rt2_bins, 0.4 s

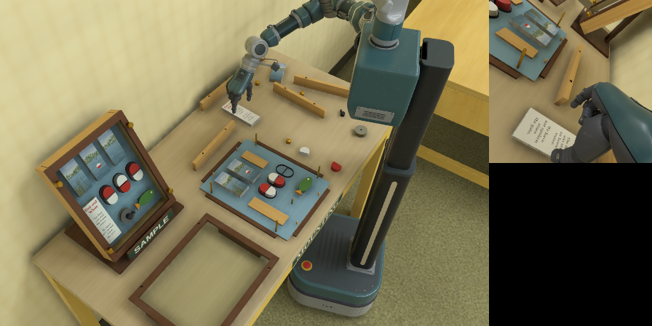R 488 -148 73, 0 0 -100, 40 92 0, 49, tips 15 3 124, 15 90 125, 6 44 74, -10 40 66, -22 39 60. Base. Camera 133 1117 1326, 17 -61 -77, -97 -26 0

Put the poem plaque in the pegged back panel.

0 132 120 106 128 128 128 125 128 128 128 128 128 128 128 128 128 128 128 128 128 128 128 128 128 128
